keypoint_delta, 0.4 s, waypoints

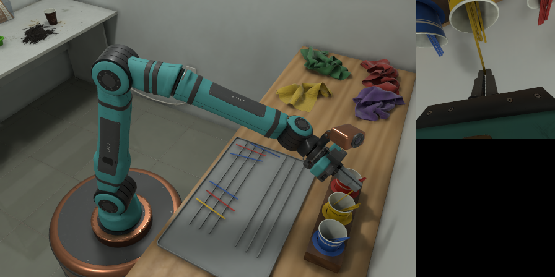R 414 777 664, 72 35 -60, 64 0 77, 5. Camera 977, 0 67 74, 100 0 0

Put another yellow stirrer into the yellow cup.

R502555499497500496503500503
